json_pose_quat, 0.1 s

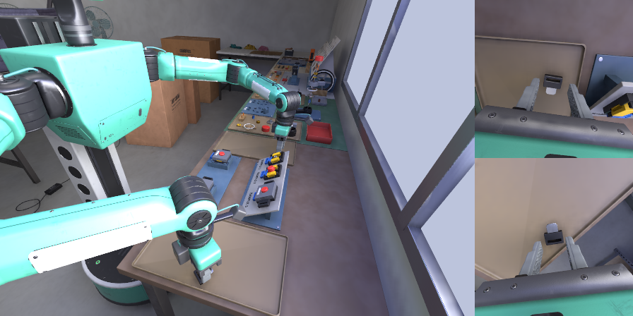R 579 -337 45, -1 0 -100, 80 -60 0, 39. L 684 228 45, 1 1 -100, -9 -100 -1, 48. Base. Camera 720 -558 521, -23 79 -57, 96 29 3
{"right": {"position": [0.579, -0.337, 0.045], "rotation": [0.001, -0.894, -0.448, 0.002], "gripper": 0.039}, "left": {"position": [0.684, 0.228, 0.045], "rotation": [0.003, -0.999, 0.047, -0.004], "gripper": 0.048}, "base": [0.000, 0.000, 0.000]}

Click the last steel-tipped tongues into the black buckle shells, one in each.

{"right": {"position": [0.580, -0.337, 0.044], "rotation": [0.001, -0.895, -0.446, 0.003]}, "left": {"position": [0.684, 0.229, 0.044]}, "base": [0.000, 0.000, 0.001]}
